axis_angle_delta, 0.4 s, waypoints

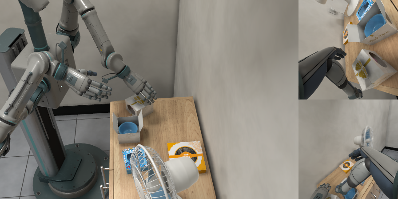R 399 -193 368, 55 60 -58, 74 -67 2, 93, tips 15 -10 122, 21 103 119, 4 105 123, -13 105 119, -28 101 98. L 496 22 112, 31 38 -87, -77 63 0, 93, tips 15 18 118, 21 -111 114, 4 -113 119, -13 -114 115, -28 -109 93. Camera 785 -1016 1198, -17 67 -72, 97 23 -1

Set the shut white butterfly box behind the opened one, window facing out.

right position: 0.0 0.0 0.0
left position: -0.1 0.4 -5.3; thumb: -0.1 0.5 -0.2; index: 0.0 -0.5 -0.3; middle: 0.0 -0.5 -0.4; ring: 0.0 -0.5 -0.4; little: 0.0 -0.4 -0.4
